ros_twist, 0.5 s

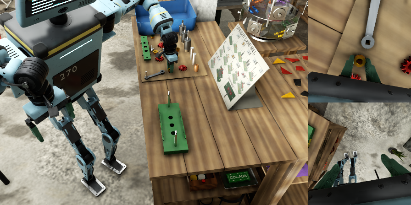R 408 -303 389, 0 0 -100, 0 -100 0, 110. L 251 517 31, 1 0 -100, -86 51 -1, 29. Base. Camera 999 -503 1012, -47 53 -71, 78 63 -4

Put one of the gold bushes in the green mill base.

right_twist: {linear: {x: 0.000, y: 0.000, z: 0.000}, angular: {x: 0.00, y: 0.00, z: 0.00}}
right_gripper: {position: 0.110}
left_twist: {linear: {x: 0.111, y: -0.090, z: 0.118}, angular: {x: 0.00, y: -0.01, z: -0.08}}
left_gripper: {position: 0.000}
cmd_vel: {linear: {x: 0.000, y: 0.000}, angular: {z: 0.000}}
